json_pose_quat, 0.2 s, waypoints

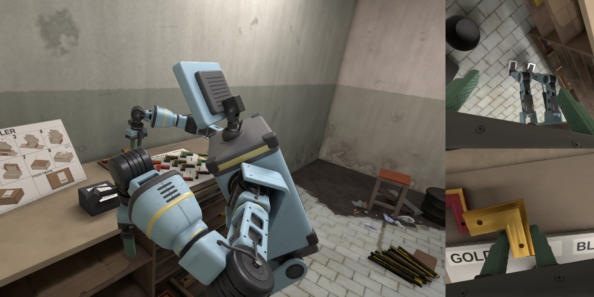R 614 -440 937, 6 -4 -100, -59 -81 0, 30. L 371 382 1043, 1 -26 -97, 0 -97 26, 110. Base. Camera 212 941 1486, -6 -94 -34, -99 2 11
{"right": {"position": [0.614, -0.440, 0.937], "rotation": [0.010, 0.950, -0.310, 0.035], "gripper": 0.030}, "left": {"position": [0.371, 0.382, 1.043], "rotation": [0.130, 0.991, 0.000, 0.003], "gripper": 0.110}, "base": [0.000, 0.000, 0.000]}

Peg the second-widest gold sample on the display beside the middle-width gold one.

{"right": {"position": [0.592, -0.399, 0.948], "rotation": [0.007, 0.969, -0.243, 0.031], "gripper": 0.000}}
